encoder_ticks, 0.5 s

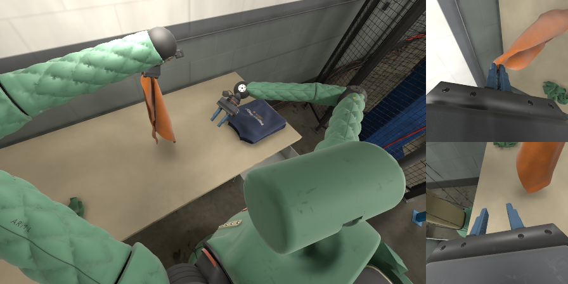R joints 79 74 -92 119 134 -54 -74, 606 -255 1056, -12 81 -58, 99 15 0, 40. L joints 116 31 -92 115 72 -89 -29, 748 3 1373, 67 5 -74, -69 41 -60, 4. Torso joints 750. Base. Camera 118 198 1828, 42 -39 -82, -58 -81 9
2950,2886,1007,3405,3572,1432,1203,40,3367,2398,997,3352,2868,1035,1715,4,750,0,0,2048

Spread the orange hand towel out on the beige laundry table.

2950,2886,1006,3405,3571,1433,1204,40,3409,2344,928,3317,2848,985,1524,0,751,0,0,2048
